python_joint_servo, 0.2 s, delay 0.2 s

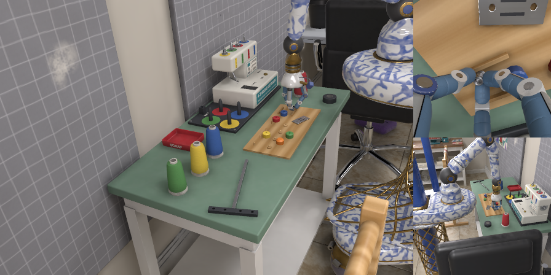R joints -17 49 1 123 -6 8 -12, 402 110 774, 0 0 -100, 82 58 0, 7, tips 0 -17 146, 8 5 145, -7 4 146. Torso joints 586. Base. Camera -97 1457 1470, 49 -71 -50, -85 -52 -10
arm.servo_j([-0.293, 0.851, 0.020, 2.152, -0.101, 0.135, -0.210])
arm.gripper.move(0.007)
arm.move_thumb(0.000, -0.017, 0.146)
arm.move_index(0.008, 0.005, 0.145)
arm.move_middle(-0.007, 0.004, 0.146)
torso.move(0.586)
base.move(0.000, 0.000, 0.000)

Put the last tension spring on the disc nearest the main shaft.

arm.servo_j([-0.196, 0.712, 0.061, 2.130, -0.134, 0.296, -0.285])
arm.gripper.move(0.000)
arm.move_thumb(0.000, -0.012, 0.144)
arm.move_index(0.003, 0.002, 0.143)
arm.move_middle(-0.001, 0.001, 0.143)
